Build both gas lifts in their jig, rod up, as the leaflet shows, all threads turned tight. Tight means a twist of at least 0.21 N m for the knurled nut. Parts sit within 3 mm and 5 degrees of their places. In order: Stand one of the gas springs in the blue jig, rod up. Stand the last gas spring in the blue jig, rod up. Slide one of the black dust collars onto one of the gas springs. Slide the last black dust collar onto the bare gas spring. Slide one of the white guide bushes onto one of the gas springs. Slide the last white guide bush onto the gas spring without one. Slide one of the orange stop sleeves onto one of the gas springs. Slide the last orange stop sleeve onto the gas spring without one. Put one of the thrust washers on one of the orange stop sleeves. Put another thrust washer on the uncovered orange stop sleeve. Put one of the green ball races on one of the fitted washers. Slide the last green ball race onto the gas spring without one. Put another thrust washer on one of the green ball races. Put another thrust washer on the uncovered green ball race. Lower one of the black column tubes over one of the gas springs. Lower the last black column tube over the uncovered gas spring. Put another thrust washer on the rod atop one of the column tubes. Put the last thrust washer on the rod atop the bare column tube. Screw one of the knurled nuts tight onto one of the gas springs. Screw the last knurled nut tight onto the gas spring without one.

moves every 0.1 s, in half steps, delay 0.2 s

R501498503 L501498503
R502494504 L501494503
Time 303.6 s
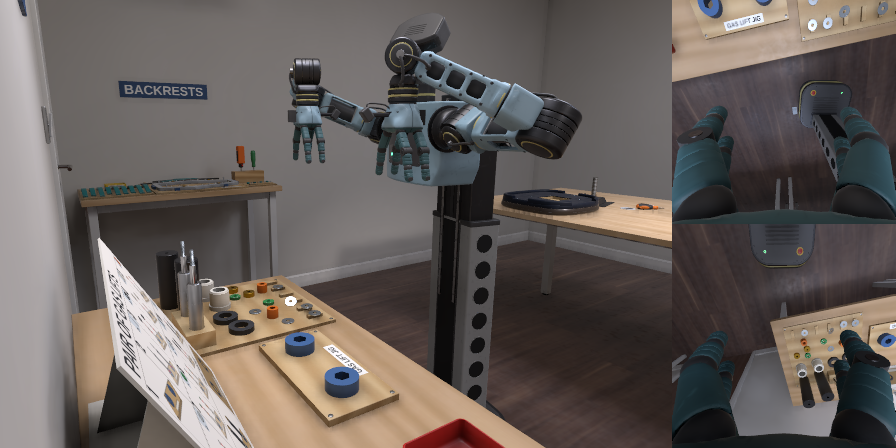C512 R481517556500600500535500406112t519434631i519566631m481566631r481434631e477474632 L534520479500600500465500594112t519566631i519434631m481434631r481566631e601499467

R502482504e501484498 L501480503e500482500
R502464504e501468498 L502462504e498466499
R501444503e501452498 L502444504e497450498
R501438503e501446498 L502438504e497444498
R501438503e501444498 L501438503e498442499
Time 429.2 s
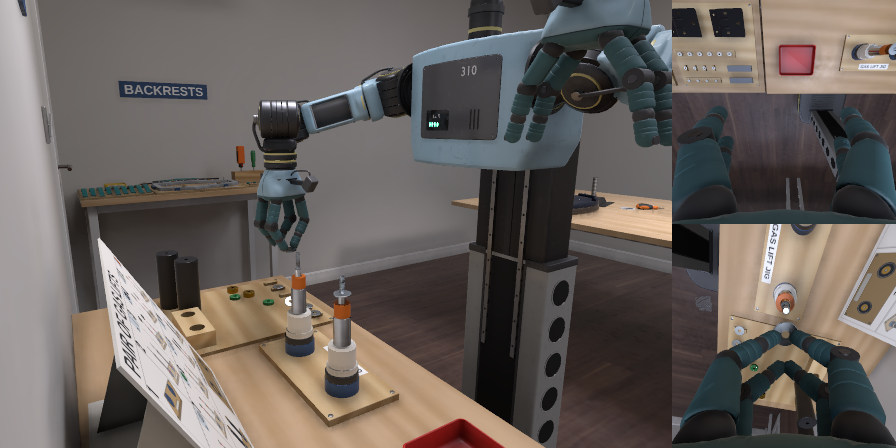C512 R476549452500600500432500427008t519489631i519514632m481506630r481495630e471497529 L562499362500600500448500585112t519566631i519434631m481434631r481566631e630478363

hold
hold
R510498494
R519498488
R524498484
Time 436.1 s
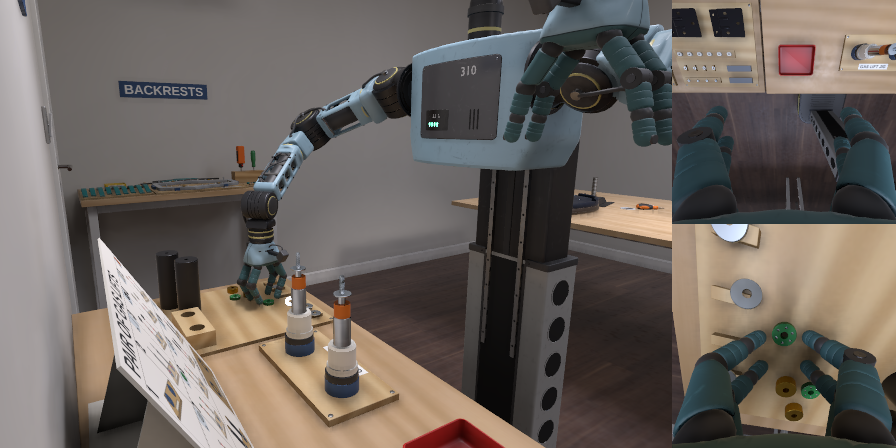C512 R456597506500600500432500427035t519475631i519526631m481525631r481475631e484499564 L562499363500600500448500585112t519566631i519434631m481434631r481566631e630478363

Rt500505500i500495500m500495500r500505500
Rt500505500i500495500m500495500r500505500
Rt500505500i500495500m500495500r500505500
Rt500505500i500495500m500495500r500505500
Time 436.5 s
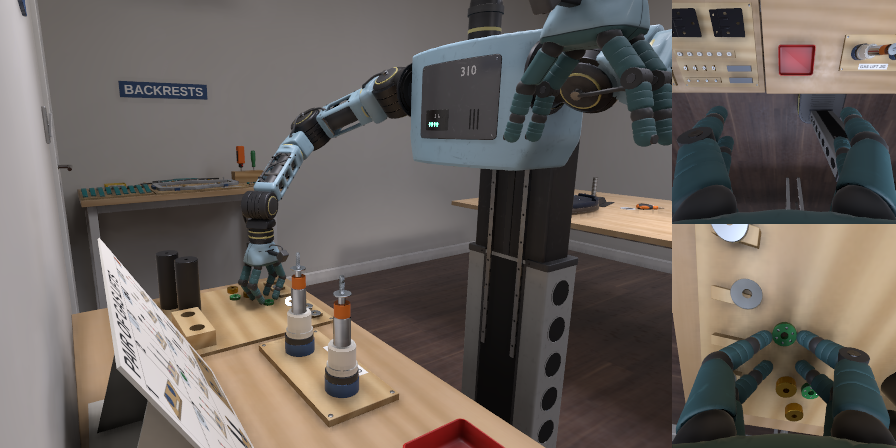C512 R456597506500600500432500427024t519480631i519521631m481521631r481479631e484499564 L562499363500600500448500585112t519566631i519434631m481434631r481566631e630478363

Rt499500500i500499500m500495500r500505500
Rm500495500r500505500
Rm500495500r500505500
Rm500495500r500505500
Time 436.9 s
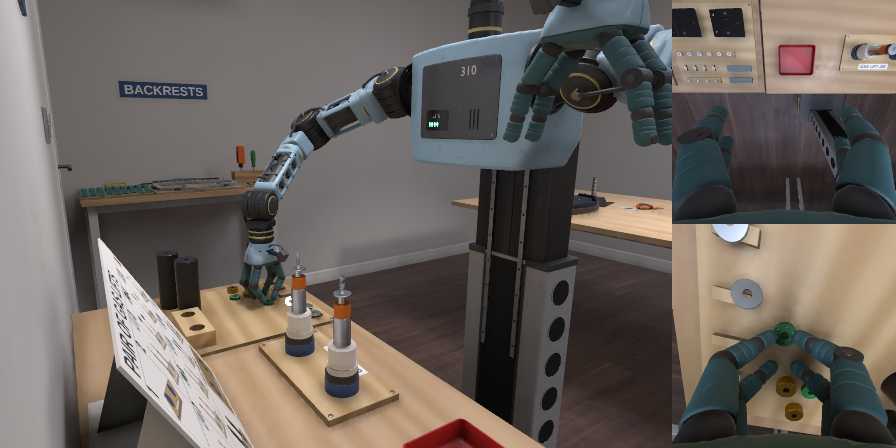C512 R456597506500600500432500427015t519485632i519517632m481514631r481486631e484499564 L562499363500600500448500585112t519566631i519434631m481434631r481566631e630478363

Ri500501500m500495500r500505500
Rm500495500r500505500
Rt501501500i500499500m500497500r500503500
Rt501505498i500492497m500495497r500505497
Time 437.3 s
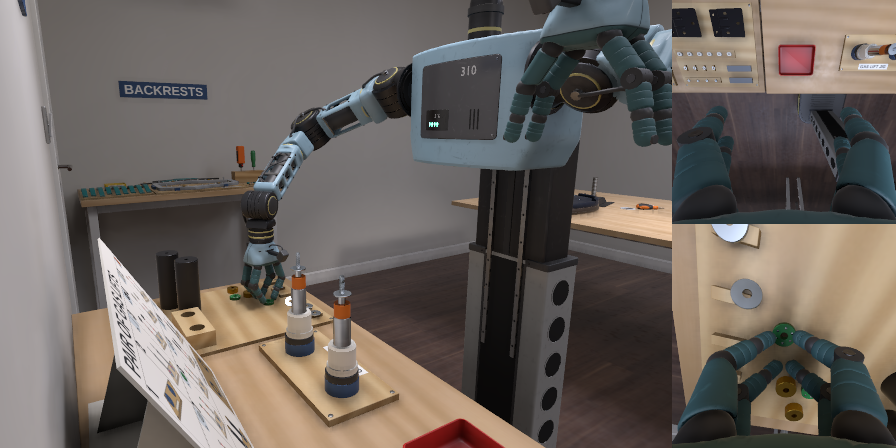C512 R456597506500600500432500427017t518484631i519517631m481509631r481491631e484499564 L562499363500600500448500585112t519566631i519434631m481434631r481566631e630478363

Rt500506498i500490497m500493496r500507496
R499494502t500507498i500489497m500492496r500509496
R499488502t500505498i500492497m500491496r500509496
R499480502t500506498i500491496m500490495r500511495
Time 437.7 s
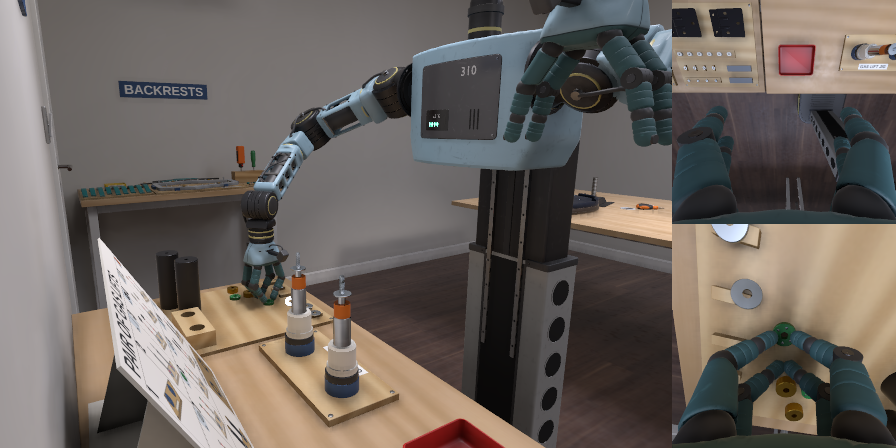C512 R456597506500600500432500427009t519488630i519513630m481506630r481494631e484499564 L562499363500600500448500585112t519566631i519434631m481434631r481566631e630478363

R502476501t500507498i500490496m500489495
Rt500507497i500488495m500487494r500513494
Rt500508496i500487494m500486493r500514493
R502496501t500509496
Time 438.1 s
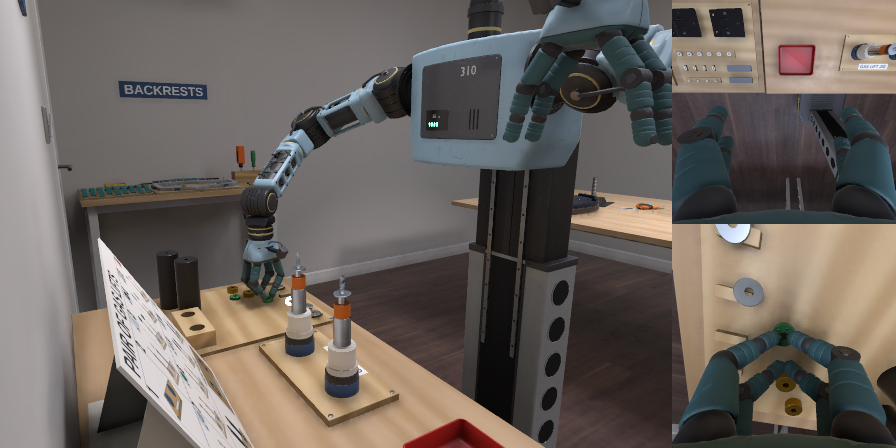C512 R456595507500600500431500427008t519488630i519512630m481506630r481494630e484498564 L562499363500600500448500585112t519566631i519434631m481434631r481566631e630478363

hold
hold
R509482484
R519464465
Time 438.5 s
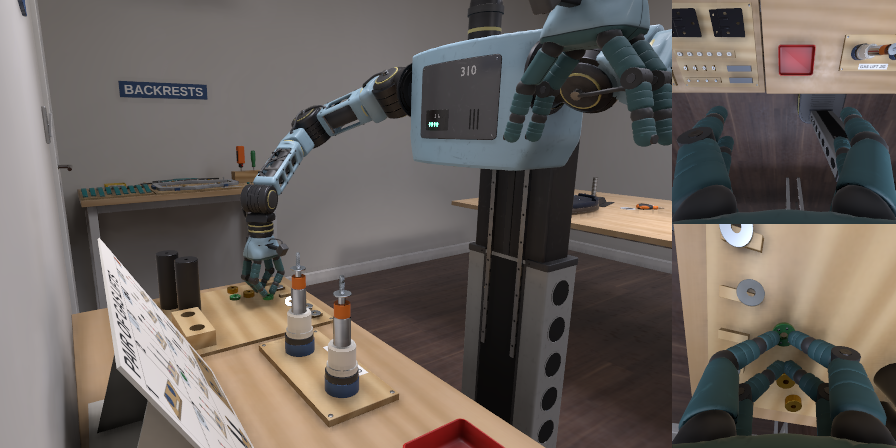C512 R456593506500600500432500427008t519488630i519512630m481506630r481495630e484498565 L562499363500600500448500585112t519566631i519434631m481434631r481566631e630478363

R529442438
R538426420
R543416407
R547410405
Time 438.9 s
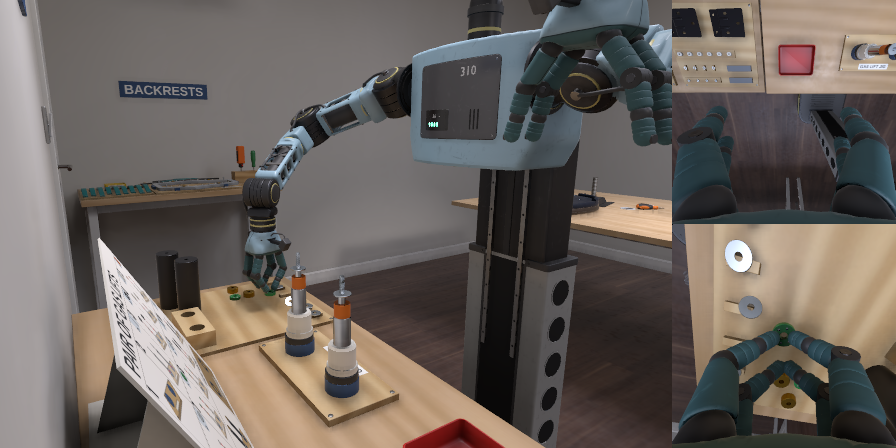C512 R459588501500600500431500427008t519488630i519512630m481506630r481495630e484497564 L562499363500600500448500585112t519566631i519434631m481434631r481566631e630478363

R548410403e469498449
R547408405
R548410403
R547410405
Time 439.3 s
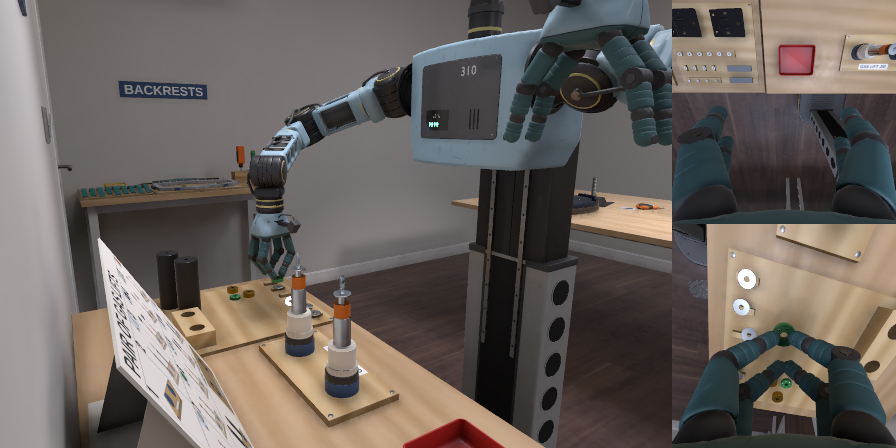C512 R466574485500600500431500427008t519488630i519512630m481506630r481495630e480498559 L562499363500600500448500585112t519566631i519434631m481434631r481566631e630478363

R548410403
R545410404
R548412403
R548416398
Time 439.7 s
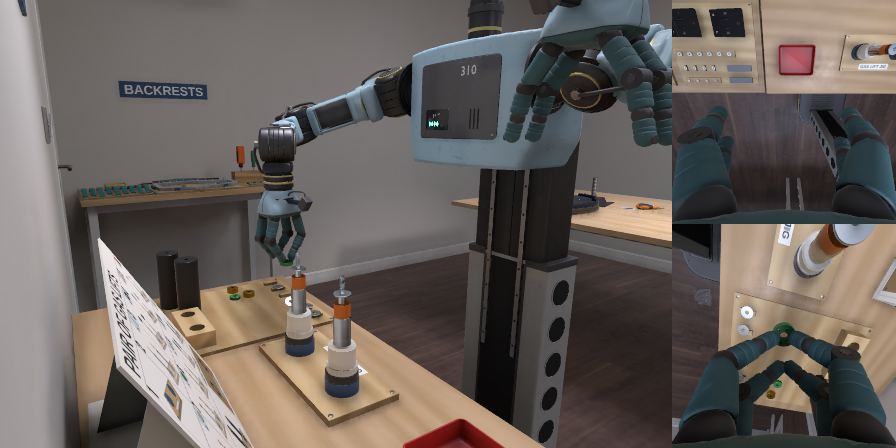C512 R473559469500600500431500427008t519488630i519512630m481506630r481495630e475497547 L562499363500600500448500585112t519566631i519434631m481434631r481566631e630478363

R552432392e482488380
R555450386
R558474381
R560492378
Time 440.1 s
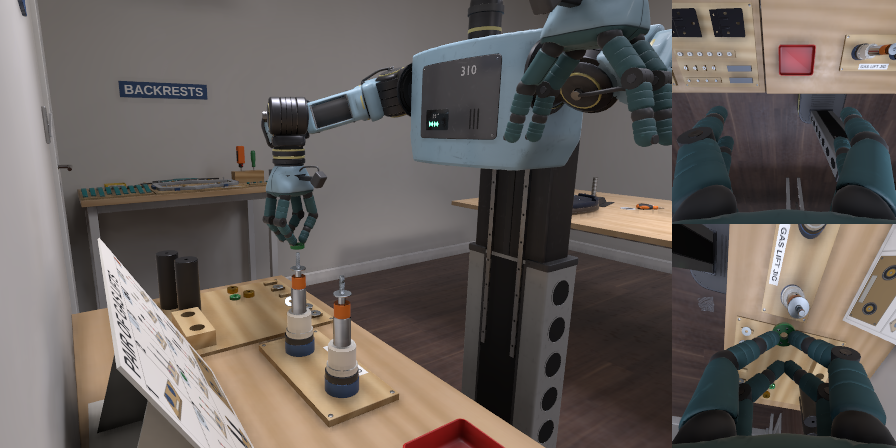C512 R480547453500600500431500427008t519488630i519512630m481506630r481495630e471497531 L562499363500600500448500585112t519566631i519434631m481434631r481566631e630478363

R562504376
R559512380
R552512396
R542512418
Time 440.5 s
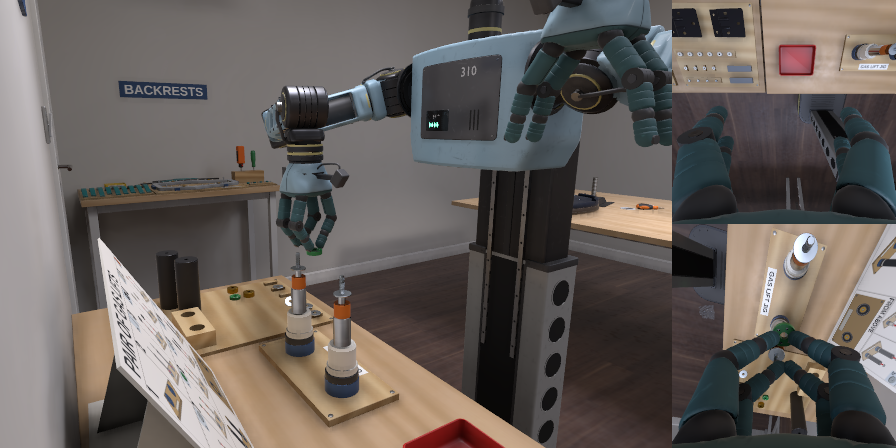C512 R490545433501600501431501427008t519488630i519512630m481506630r481495630e472497509 L562499362500600500448500585112t519566631i519434631m481434631r481566631e630478363

R525508450
R513504475
hold
hold
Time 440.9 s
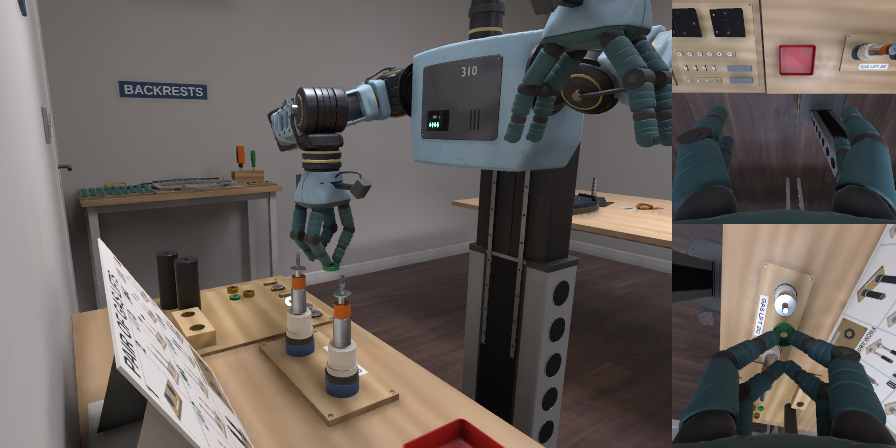C512 R496547420500600501431501427008t519488630i519512630m481506630r481495630e478497494 L562499362500600500448500585112t519566631i519434631m481434631r481566631e630478363

hold
hold
hold
hold
R499500506
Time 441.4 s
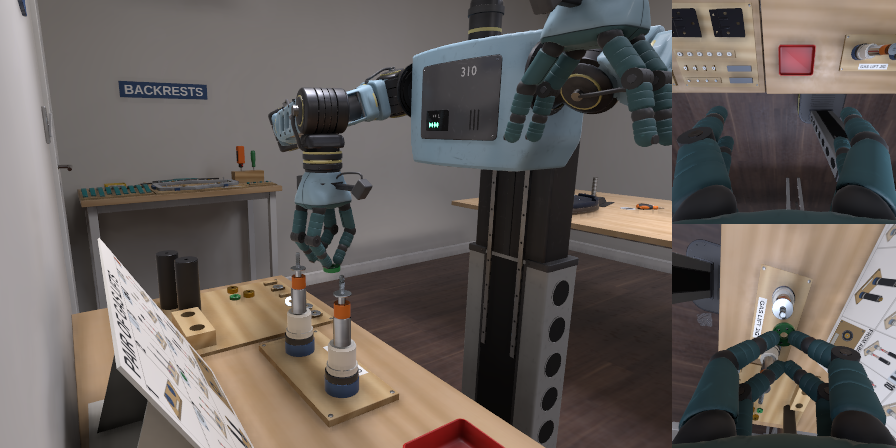C512 R496547419500600500432500427008t519488630i519512630m481506630r481495630e479497493 L562499363500600500448500585112t519566631i519434631m481434631r481566631e630478363

hold
hold
hold
hold
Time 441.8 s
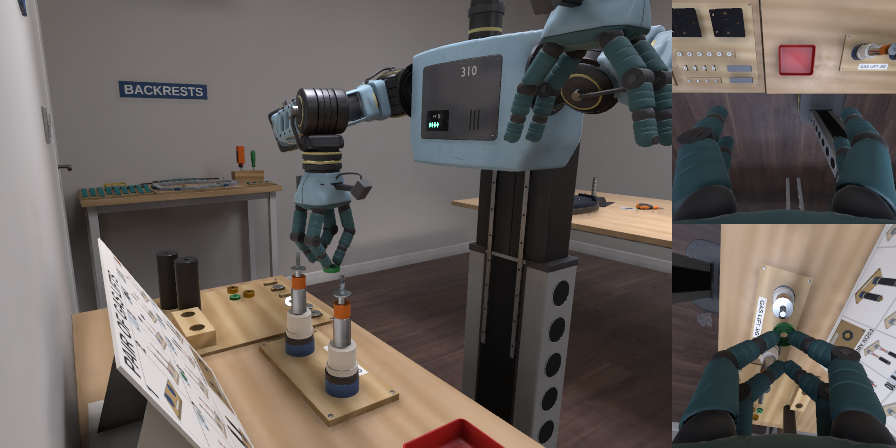C512 R496547419500600500431500427008t519488630i519512630m481506630r481495630e479498494 L562499362500600500448500585112t519566631i519434631m481434631r481566631e630478363

R510496494
R519496488
R525496485
R524498484
R518500490
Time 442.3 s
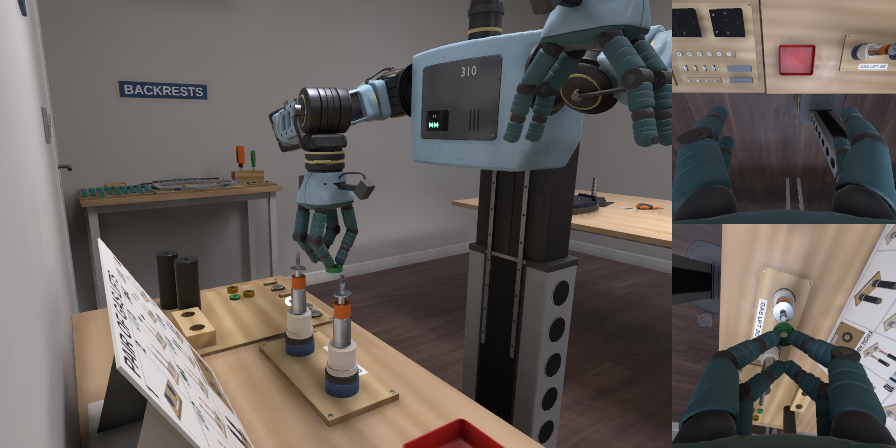C512 R497547418500600500432500427008t519488630i519512630m481506630r481495630e479497493 L562499362500600500448500585112t519566631i519434631m481434631r481566631e630478363

R510502494
R504504500
R502506501
R501506503
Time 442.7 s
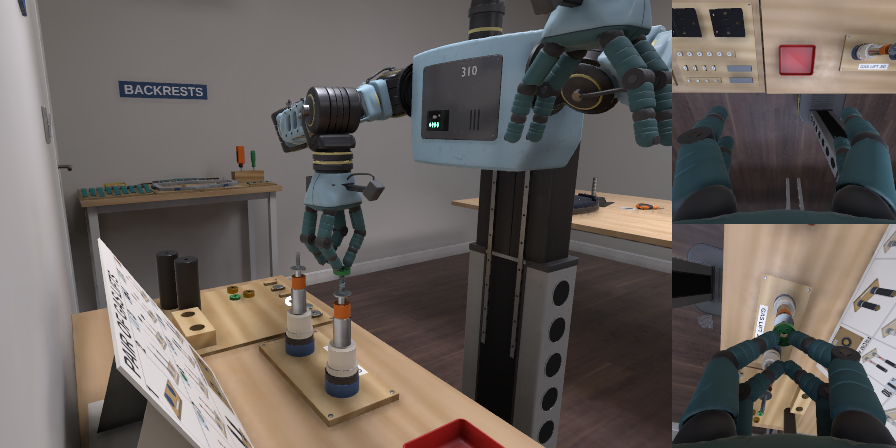C512 R500547416500600500431500427008t519488630i519512630m481506630r481495630e481498490 L562499362500600500448500585112t519566631i519434631m481434631r481566631e630478363

R501508503
R502514504e500498500
R502520504
R500524504
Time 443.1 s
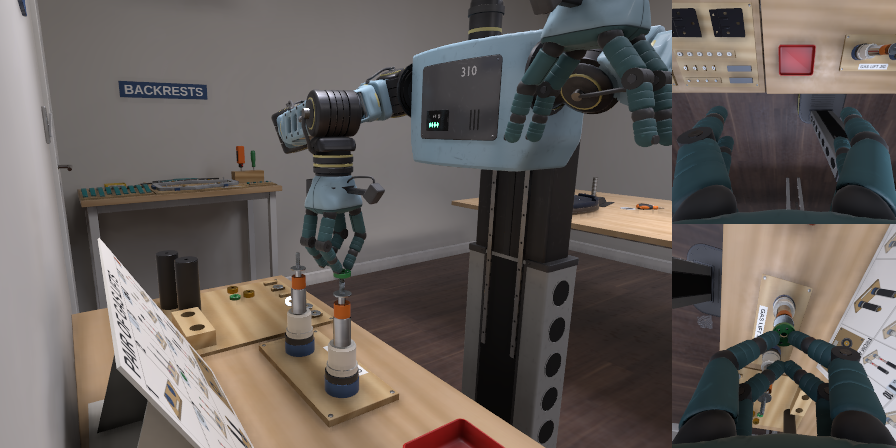C512 R500549416500600500432500427008t519488630i519512630m481506630r481495630e481498490 L562499362500600500448500585112t519566631i519434631m481434631r481566631e630478363

R501526503
R501526503
R501524503
R501516503
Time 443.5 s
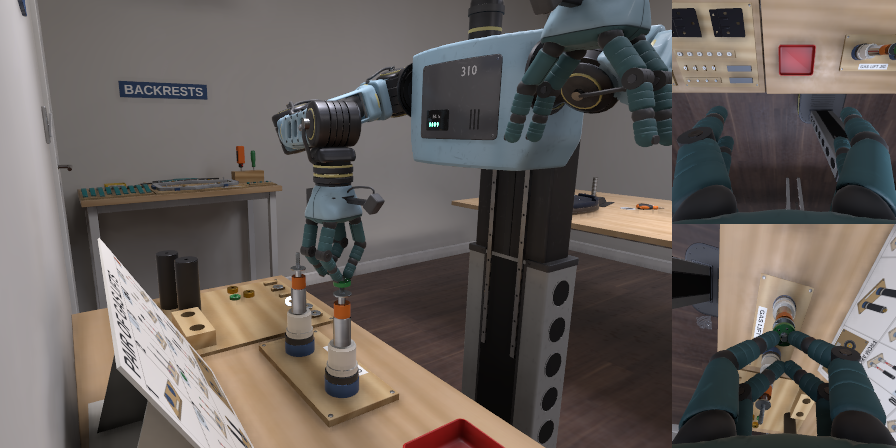C512 R500553416500600500431500427008t519488630i519512630m481506630r481495630e481499490 L562499362500600500448500585112t519566631i519434631m481434631r481566631e630478363

hold
hold
hold
Rt500508497
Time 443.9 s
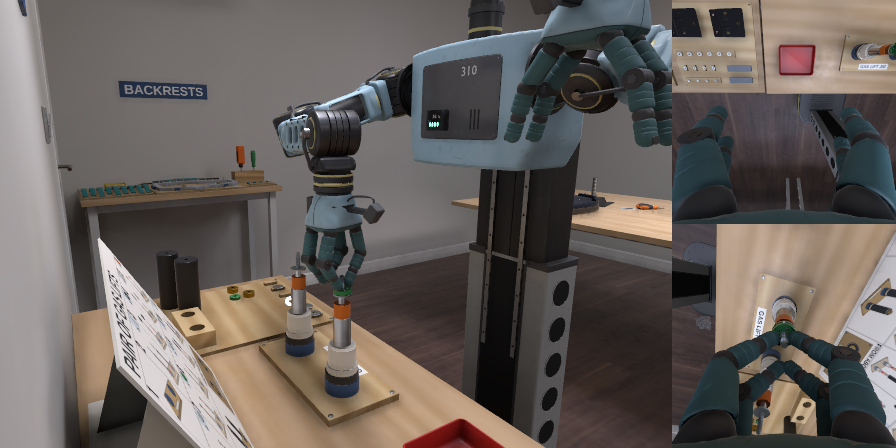C512 R500555416500600500432500427008t519488630i519512630m481506630r481495630e482500490 L562499362500600500448500585112t519566631i519434631m481434631r481566631e630478363

Rt500501499i500495497m500496497r500504497
Rt500488501i500510501m500514501r500486501
Rt500479501i500521501m500526501r500474501
Rt500480501i500522502m500526501r500474501
hold
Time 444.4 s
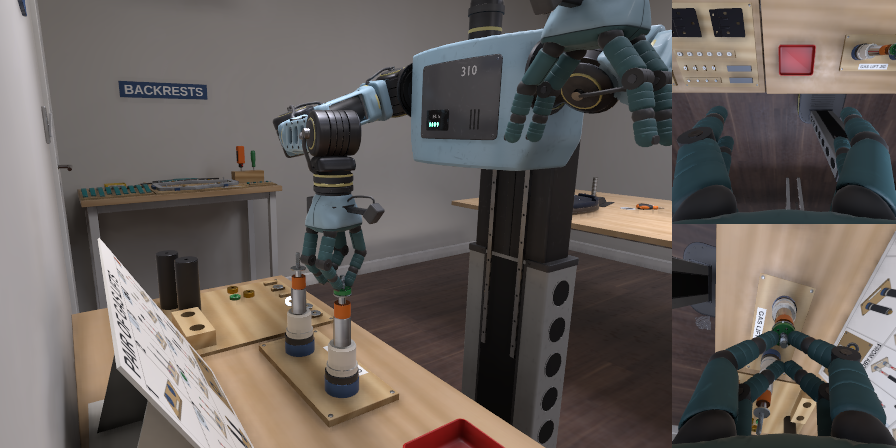C512 R500555416500600500432500427010t519486630i519512629m481508630r481492630e482500490 L562499362500600500448500585112t519566631i519434631m481434631r481566631e630478363

Rt500496500
hold
R500496504
R492478514500498500500
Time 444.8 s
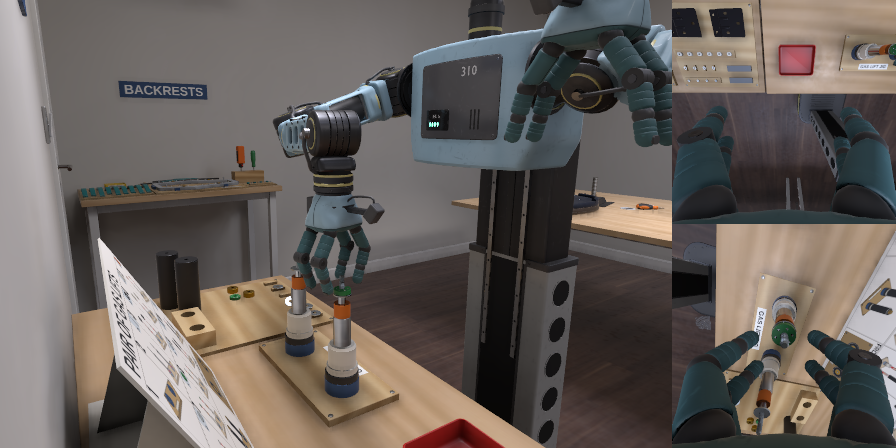C512 R500555416500600500432500427050t519467631i519533631m481532631r481468631e482500490 L562499362500600500448500585112t519566631i519434631m481434631r481566631e630478363

R482460531500494500500
R459454562500488500500
R437458591500482500500
R422470612500478500500
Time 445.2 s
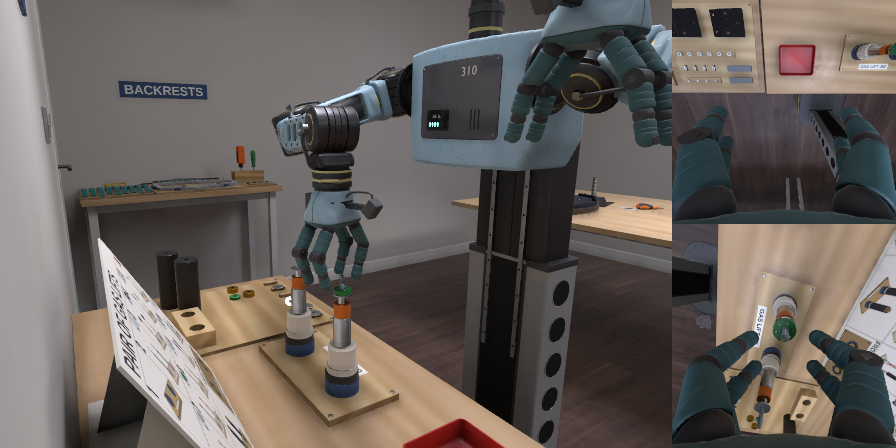C512 R499553417500600500432500426051t519467631i519534631m481534631r481467631e480499492 L562499362500600500448500585112t519566631i519434631m481434631r481566631e630478363

R413482623500476500500
R414504626502474501500e467488627
R415524624502474501500
R420544620502474501500
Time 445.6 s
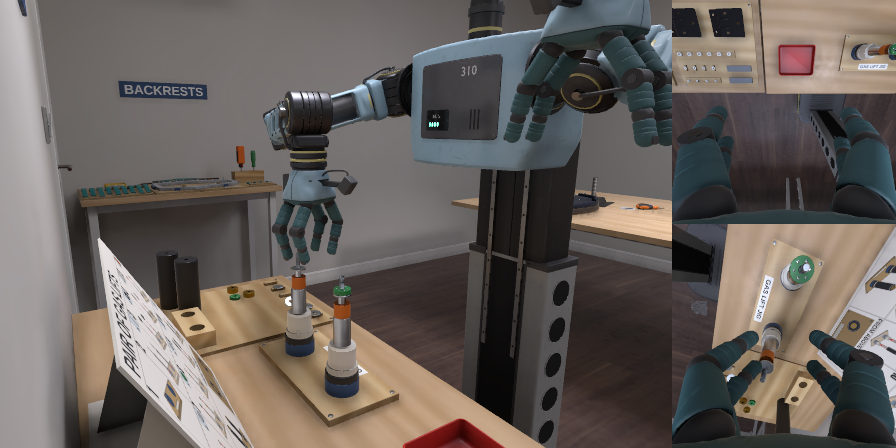C512 R488547432500600499440499420051t519467631i519534631m481534631r481467631e473497508 L562499363500600500448500585112t519566631i519434631m481434631r481566631e630478363

R419558617503476499500
R420564615503478499500
R423568615503478499500
R423568615502478501500
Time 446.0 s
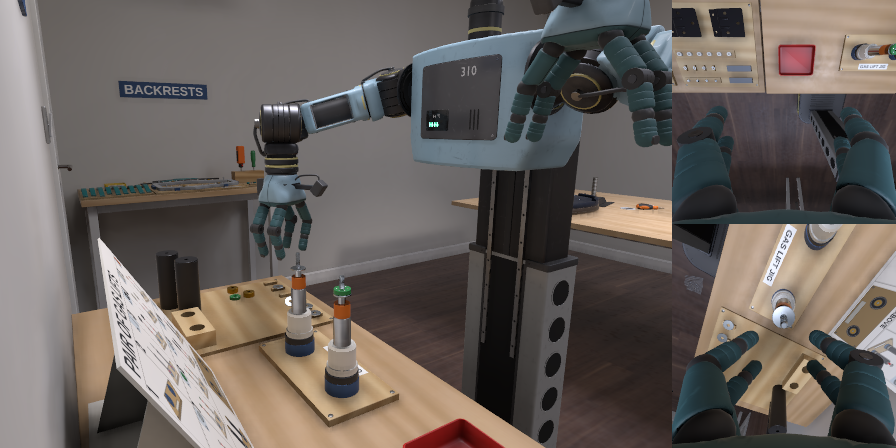C512 R477551448500600499451499413051t519467631i519534631m481534631r481467631e471497528 L562499362500600500448500585112t519566631i519434631m481434631r481566631e630478363

R423570615502476501500
R424570613499476502500e523494576
R422568612500478500500e522490569
R424568613500478500500
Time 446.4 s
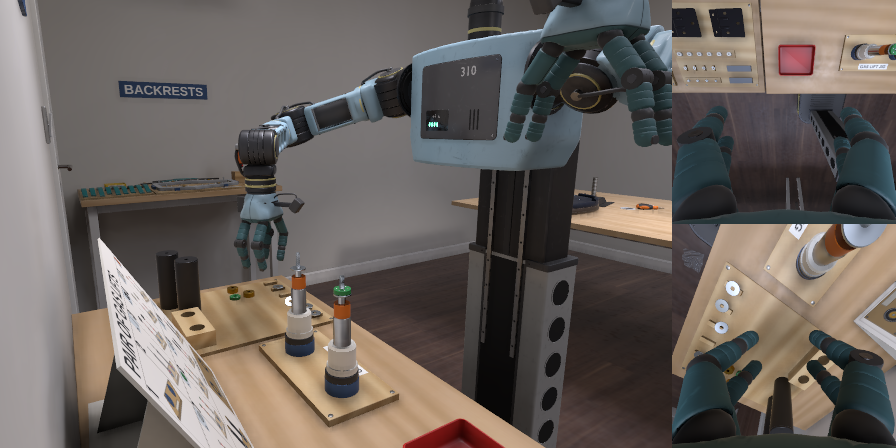C512 R462564469500600500464500407051t519467631i519534631m481534631r481467631e473497544 L562499363500600500448500585112t519566631i519434631m481434631r481566631e630478363

R424568613502478501500
R425568611501476503500
R425568611501476503500
R425568611499476502500
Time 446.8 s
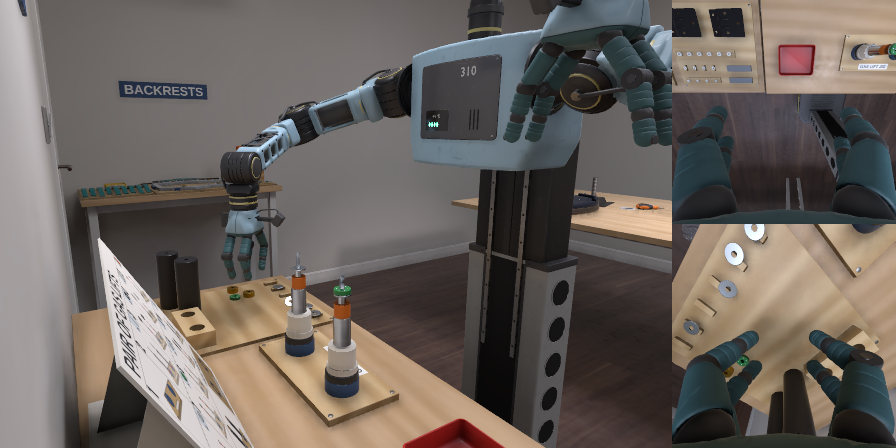C512 R450575486501600500476500403051t519467631i519534631m481534631r481467631e477496554 L562499363500600500448500585112t519566631i519434631m481434631r481566631e630478363

R428566606499478502500
R441564588501482503500
R457558565501488503500
R475542539
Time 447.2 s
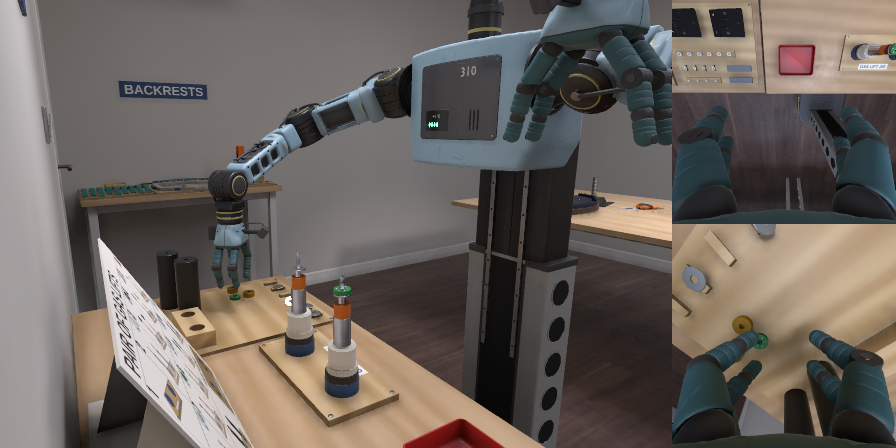C512 R439585501501600500487500401051t519467631i519534631m481534631r481467631e480497558 L562499363500600500448500585112t519566631i519434631m481434631r481566631e630478363

R489524519502496501500
hold
hold
hold
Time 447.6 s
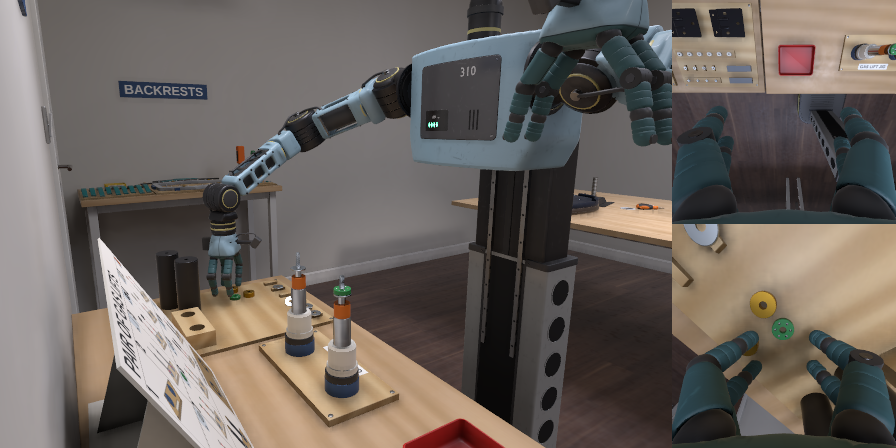C512 R432593512500600500494500400051t519467631i519534631m481534631r481467631e480500558 L562499363500600500448500585112t519566631i519434631m481434631r481566631e630478363

hold
hold
R503498499
R504498498
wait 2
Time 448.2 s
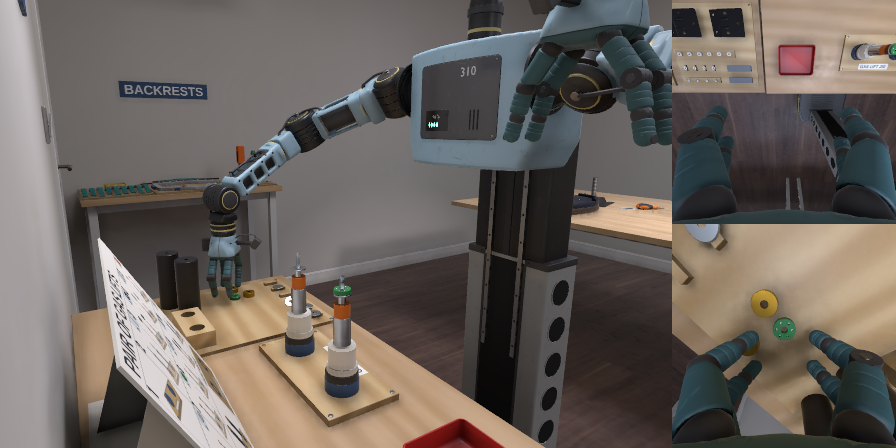C512 R432594512500600500495500400051t519467631i519534631m481534631r481467631e480500557 L562499363500600500448500585112t519566631i519434631m481434631r481566631e630478363

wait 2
R501506503t500505500i500495500m500495500r500505500
R501514503
R501518503t500505500i500495500m500495500r500505500
R502516501t500505500i500495500m500495500r500505500
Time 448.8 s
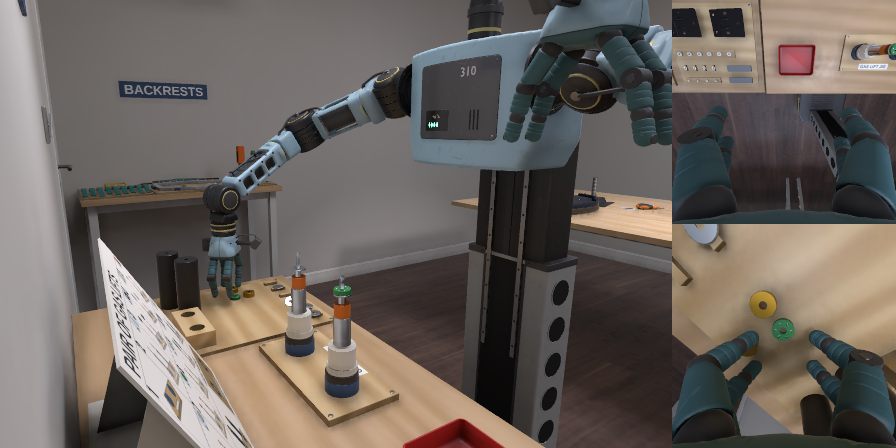C512 R432594512500600500494500400050t519467631i519533631m481533631r481467631e480500557 L562499363500600500448500585112t519566631i519434631m481434631r481566631e630478363

Rt500505500i500494500m500495500r500505500
R502504501t500505500i500494500m500495500r500505500
Rt500505500i500494500m500495500r500505500
Rt500505500i500494500m500495500r500505500
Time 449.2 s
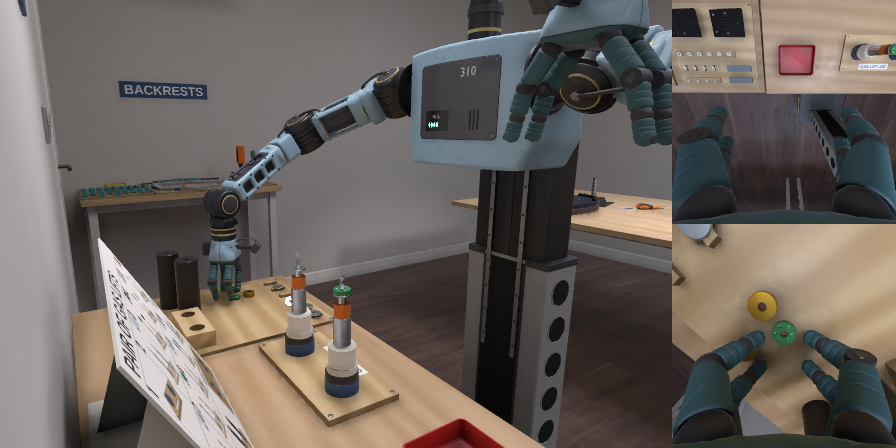C512 R432597512500600500494500400038t519473631i519528631m481528631r481472631e480501556 L562499363500600500448500585112t519566631i519434631m481434631r481566631e630478363

Rt500505500i500494500m500495500r500505500
Rt500505500i500494500m500495500r500505500
Rt500505500i500494500m500495500r500505500
Rt500505500i500494500m500495500r500505500
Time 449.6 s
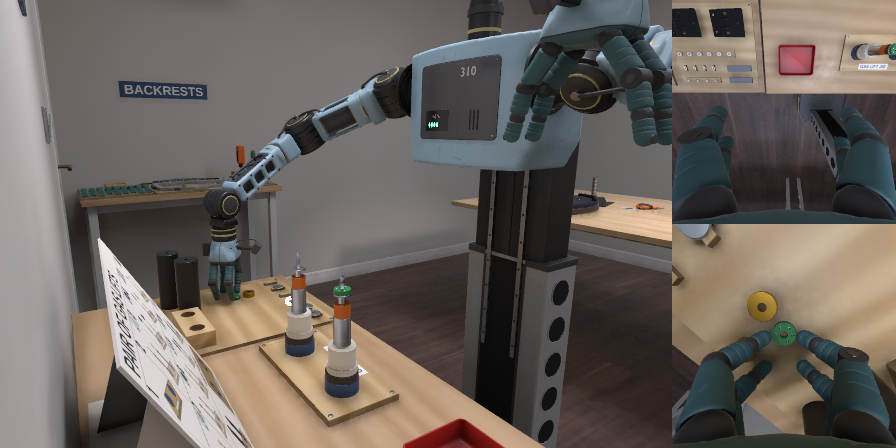C512 R432597512500600500494500400023t519480631i519520631m481521631r481479631e480502556 L562499363500600500448500585112t519566631i519434631m481434631r481566631e630478363

Rt500501500i500499500m500495500r500505500
Rt500499500m500495500r500505500
Rm500495500r500505500
Rm500495500r500505500
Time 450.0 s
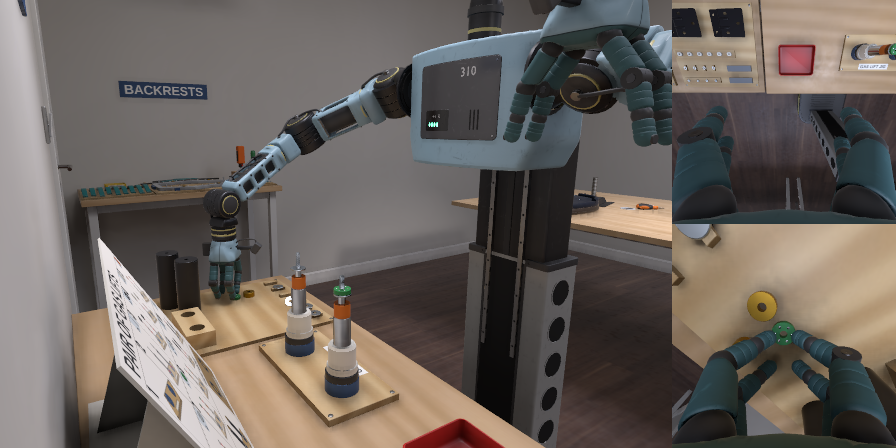C512 R432597512500600500494500400015t519485631i519515632m481516631r481485631e480501556 L562499363500600500448500585112t519566631i519434631m481434631r481566631e630478363

Rm500495500r500505500
Rm500495500r500505500
Rm500495500r500505500
Rt500501500i500498500m500499500r500501500
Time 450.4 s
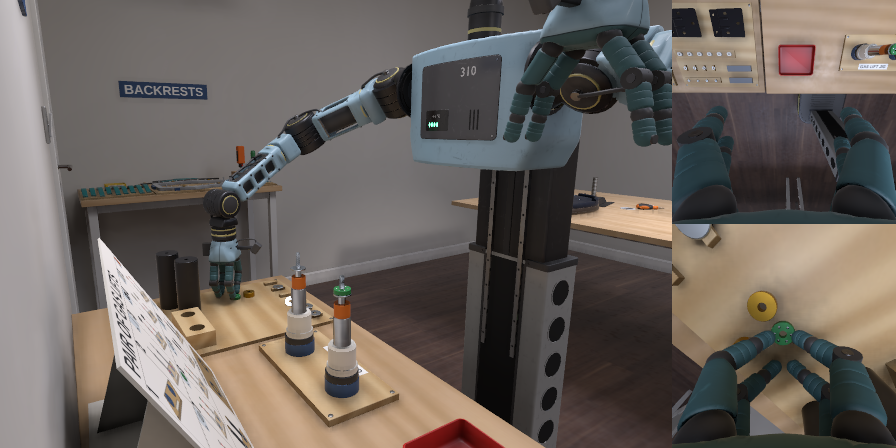C512 R432597512500600500494500400016t519484631i519516632m481510631r481490631e480502556 L562499363500600500448500585112t519566631i519434631m481434631r481566631e630478363

Rt500505498i500492497m500494497r500506497
Rt500506498i500490496m500493496r500507496
R502494501t500506498i500490496m500492496r500509496
R502486501t500505499i500492497m500491496r500509496
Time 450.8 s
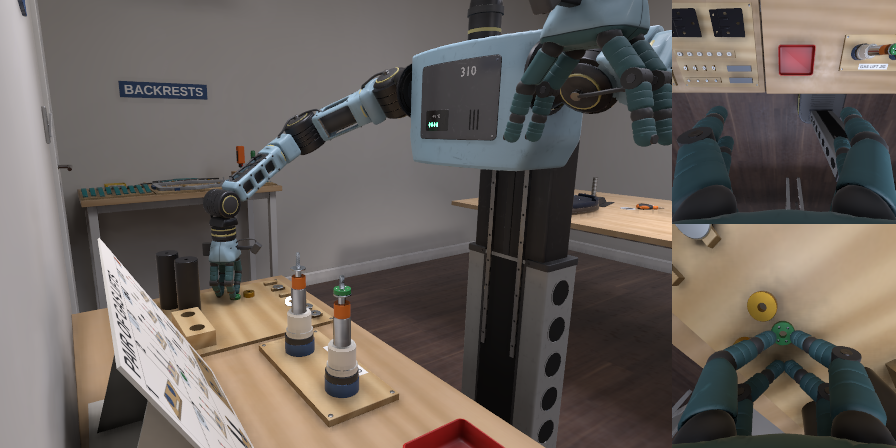C512 R432597512500600500494500400013t519485631i519514631m481507631r481493631e480502556 L562499363500600500448500585112t519566631i519434631m481434631r481566631e630478363

R502478501t500506498i500491496m500490495r500510495
R502476501t500507498i500490496m500489495r500512495
R502482501t500508497i500488495m500488494r500513494
Ri500487494m500487493r500514493
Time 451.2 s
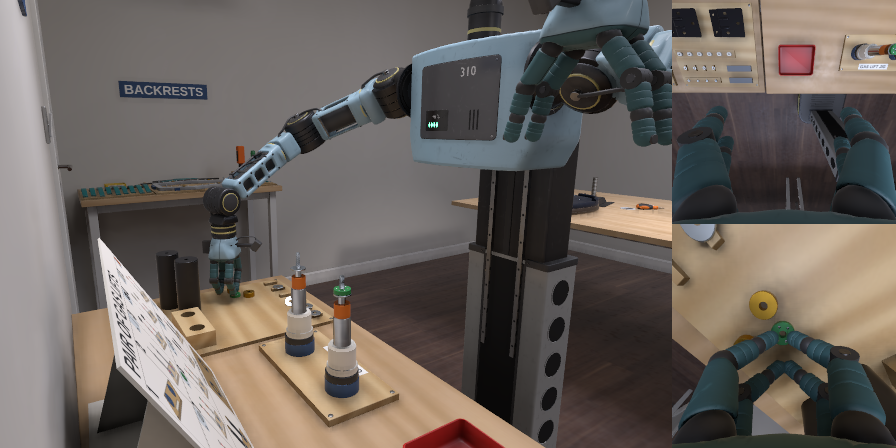C512 R432595512500600500495500400008t519487630i519511630m481506630r481494630e480501557 L562499363500600500448500585112t519566631i519434631m481434631r481566631e630478363

Rt500509496i500486494m500486493r500514492
hold
hold
R513486482500502500500e497490498
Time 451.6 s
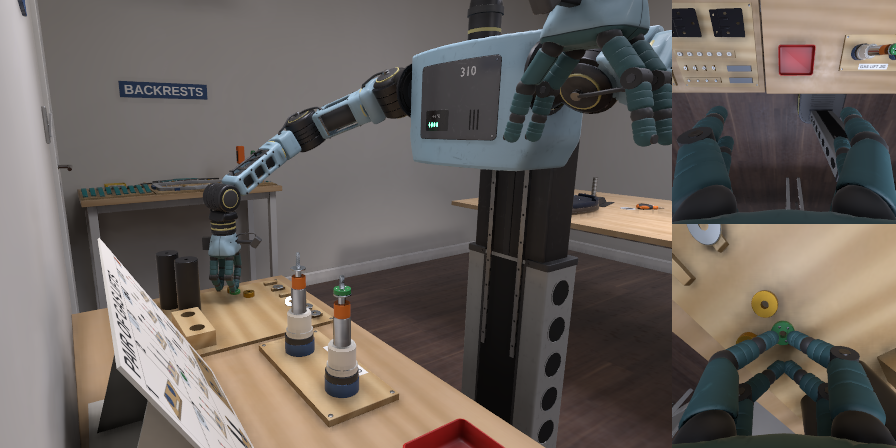C512 R432593512500600500494500400008t519487630i519511630m481506630r481495630e480500558 L562499363500600500448500585112t519566631i519434631m481434631r481566631e630478363

R526472464500504500500
R542452437498508499500
R555440419498510499500
R562432407500512500500
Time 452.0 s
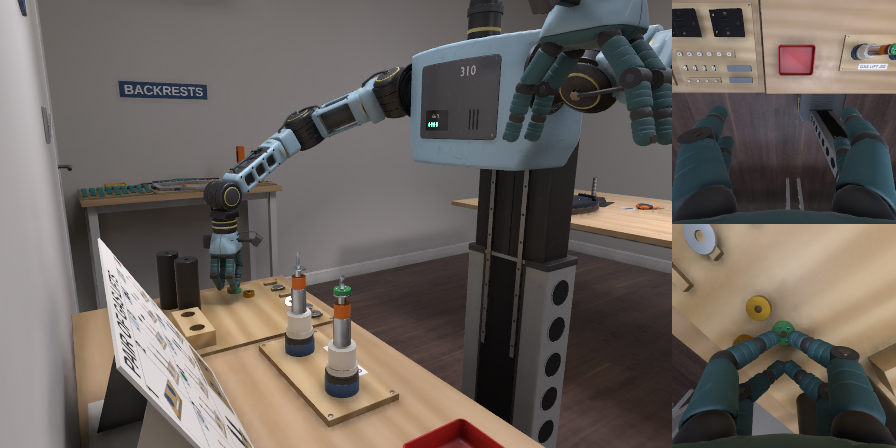C512 R434592510500600500494500400008t519488630i519511630m481506630r481495630e480499558 L562499363500600500448500585112t519566631i519434631m481434631r481566631e630478363

R564430403500512500500
R565428401500512500500
R565428401498512499500
R565428401498510499500e479496457
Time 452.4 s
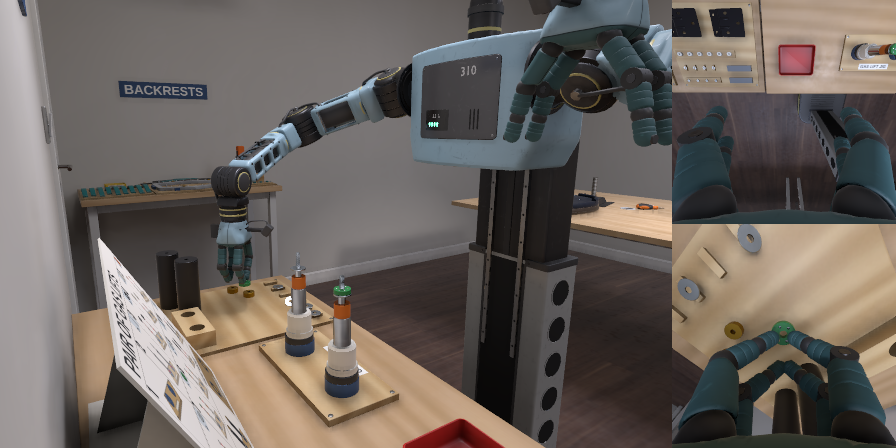C512 R444581494500600500487500401008t519488630i519511630m481506630r481495630e479497557 L562499363500600500448500585112t519566631i519434631m481434631r481566631e630478363

R565428401498510499500e475492448
R565426401500510500500
R567428402501512498500
R567428402501512498500
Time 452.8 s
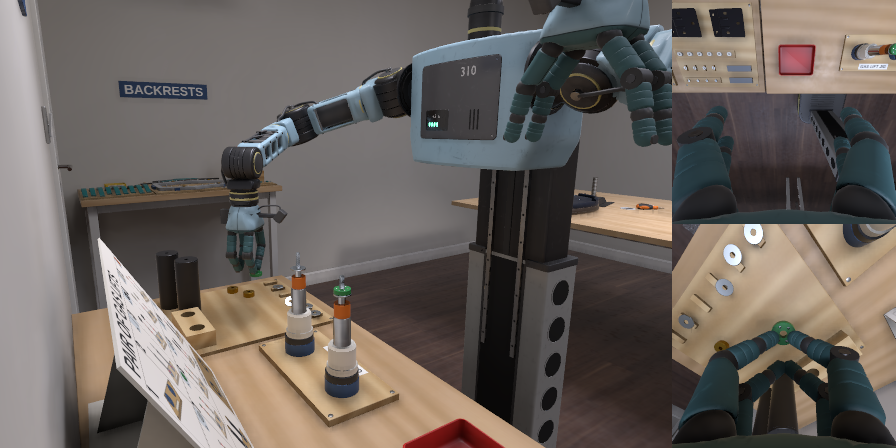C512 R452571480500600500482500402008t519488630i519511630m481506630r481495630e476496551 L562499363500600500448500585112t519566631i519434631m481434631r481566631e630478363

R567428402500512500500
R565428401498512499500
R566430404498512499500
R556438417498510499500
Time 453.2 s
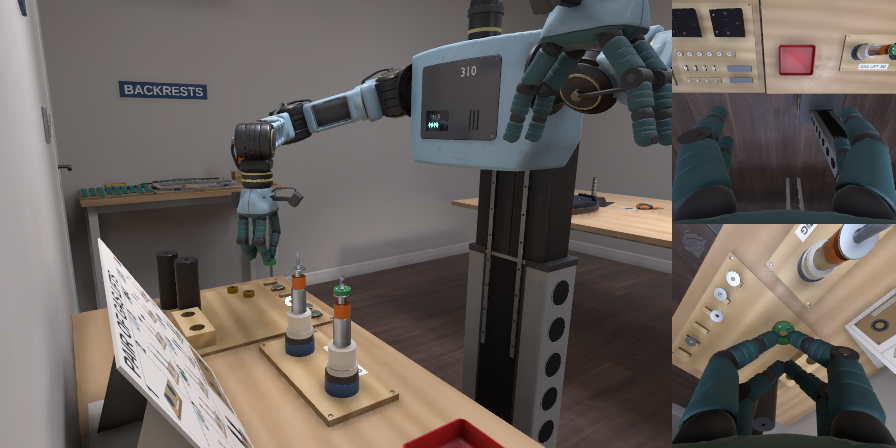C512 R464558462500600500474500403008t519488630i519511630m481506630r481495630e472496540 L562499363500600500448500585112t519566631i519434631m481434631r481566631e630478363

R546450434500508500500
R528468461
R516484481
hold
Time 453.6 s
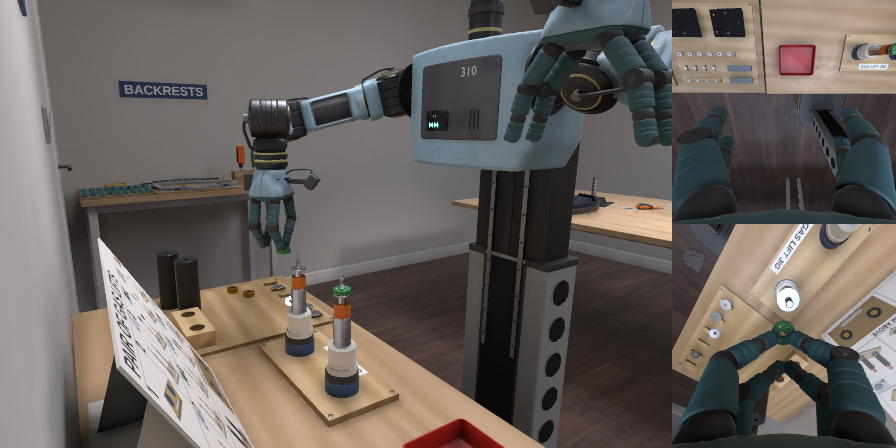C512 R473548449500600500469500405008t519488630i519511630m481506630r481495630e470495526 L562499362500600500448500585112t519566631i519434631m481434631r481566631e630478363

hold
hold
hold
hold
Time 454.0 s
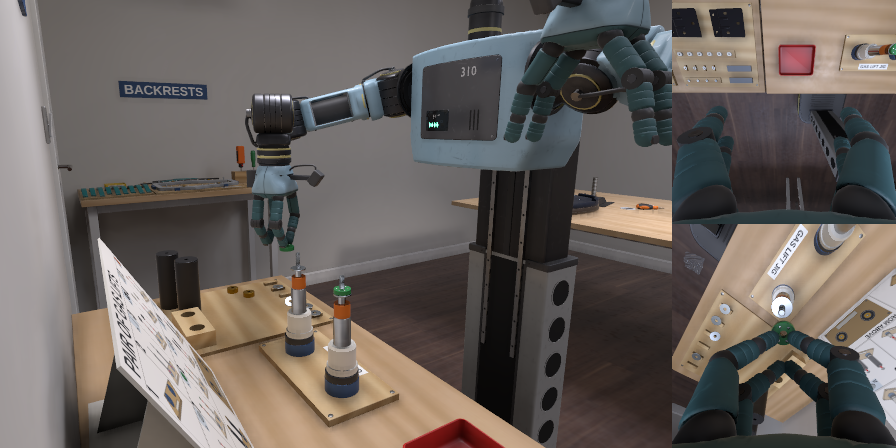C512 R474547447500600500469500405008t519488630i519511630m481506630r481495630e470495524 L562499363500600500448500585112t519566631i519434631m481434631r481566631e630478363

hold
R500500504
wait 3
R512498500
R523496500
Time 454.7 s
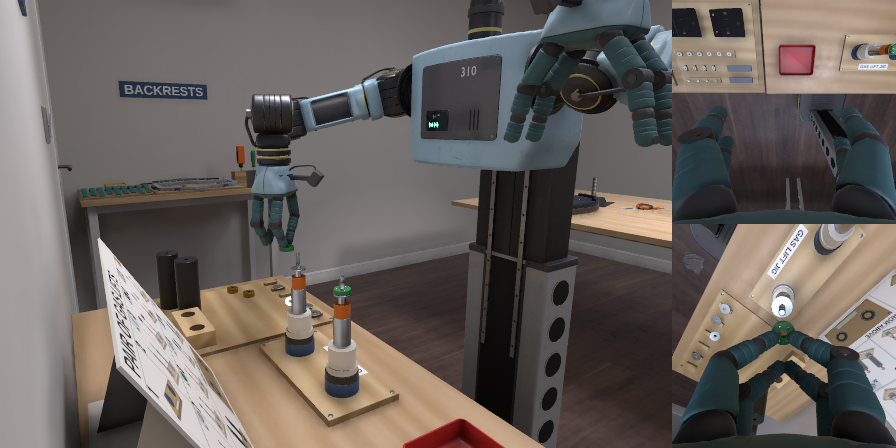C512 R474547447500600500469500405008t519488630i519511630m481506630r481495630e470495524 L562499362500600500448500585112t519566631i519434631m481434631r481566631e630478363

R530496497
R530498497
R523502497
R514504499
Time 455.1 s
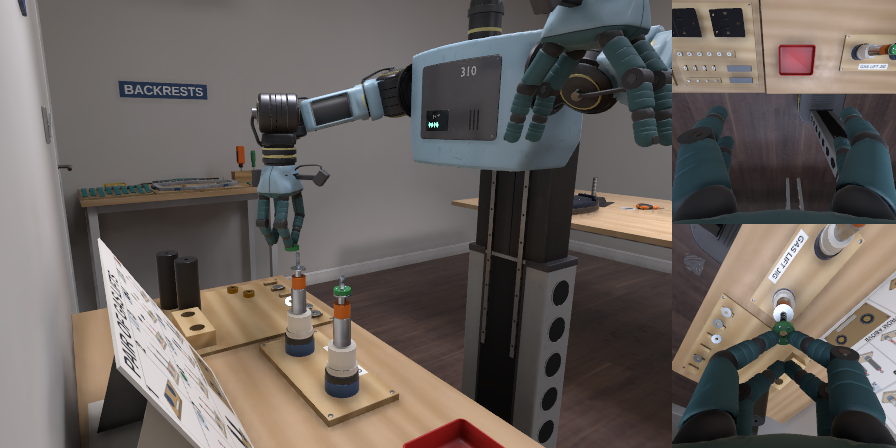C512 R476547447500600500469500405008t519488630i519511630m481506630r481495630e470495523 L562499362500600500448500585112t519566631i519434631m481434631r481566631e630478363

R506506501
hold
R501506503e500498500
R501508503e500498500
